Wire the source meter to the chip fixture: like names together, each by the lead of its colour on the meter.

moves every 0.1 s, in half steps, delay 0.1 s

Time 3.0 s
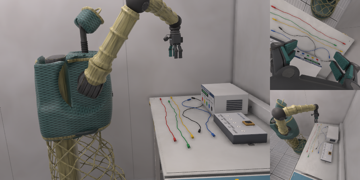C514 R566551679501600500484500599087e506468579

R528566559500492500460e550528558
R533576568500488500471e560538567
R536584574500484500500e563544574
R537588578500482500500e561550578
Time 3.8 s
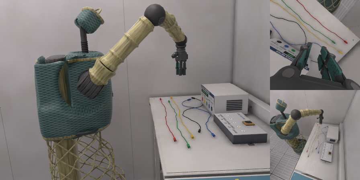C514 R580583707499600499466501594030e528486608

R537590580502484498500e543574579
R539590579502482498500e541578577
R539592577502482498500e535580576
R536594574504484497500e530584573
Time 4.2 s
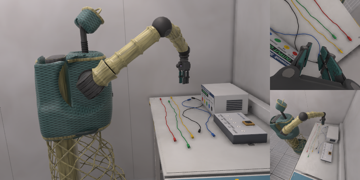C514 R588603725499600499454500589030e538502625

R529594563504484497500e527582563
R525592549502486498500e521576554
R519580536e516564542
R513566524502498498500e512550529
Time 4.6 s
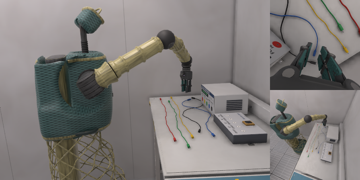C514 R595624739499600500444500583030e544521640

R508546515
R503530508
R501514504
hold
